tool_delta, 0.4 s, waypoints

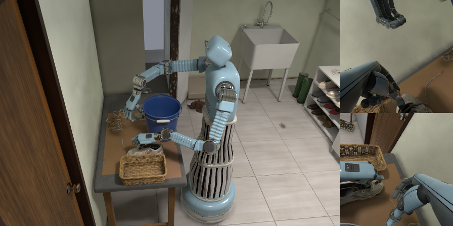R -202 1191 1534, 38 87 33, -66 50 -56, 60, tips 16 50 128, 25 128 127, 6 127 127, -11 128 123, -27 131 106. L -193 1362 1420, -22 96 16, 97 22 1, 5, tips 17 -68 127, 16 -108 127, 7 -69 81, -9 -63 71, -21 -60 62. Camera 1477, 1 61 79, 100 -1 0

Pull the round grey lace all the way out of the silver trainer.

R500500500t500500500i500500500m500501500r500500500l500501500 L497502524499500500499t499500499i500499500m500500501r500500501l502500501
